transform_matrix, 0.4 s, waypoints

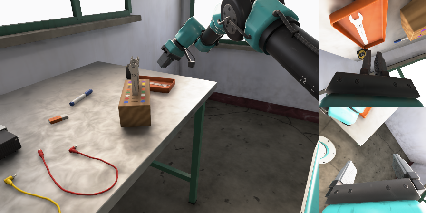R 554 -456 346, 48 21 -85, 83 -42 36, 94. L 775 -204 112, 57 33 -75, 3 91 42, 12. Camera 209 534 393, 55 -69 -47, -79 -61 -2
right matrix: 0.282 0.830 0.481 0.554 0.881 -0.422 0.212 -0.456 0.379 0.364 -0.850 0.346; gripper: 0.094
left matrix: -0.821 0.026 0.570 0.775 0.260 0.906 0.334 -0.204 -0.508 0.423 -0.751 0.112; gripper: 0.012

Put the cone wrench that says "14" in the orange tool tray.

right matrix: 0.282 0.830 0.481 0.554 0.881 -0.422 0.212 -0.456 0.379 0.364 -0.851 0.346
left matrix: -0.741 0.338 0.579 0.761 0.610 0.699 0.372 -0.176 -0.279 0.630 -0.725 0.138
